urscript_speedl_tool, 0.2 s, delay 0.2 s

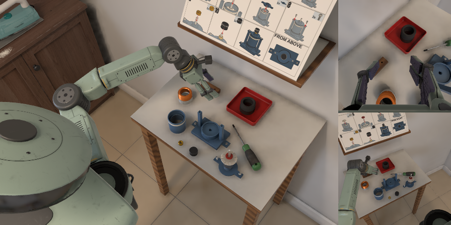R 64 969 806, 55 84 2, 2 1 -100, 76. Base. Camera 1064, -8 81 58, 100 10 0

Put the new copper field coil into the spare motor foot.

speedl(in_tool([-0.200, -0.004, -0.103, -0.65, -0.10, 1.07]), a=5)
rq_move(93)
set_base([0.000, 0.000, 0.00])
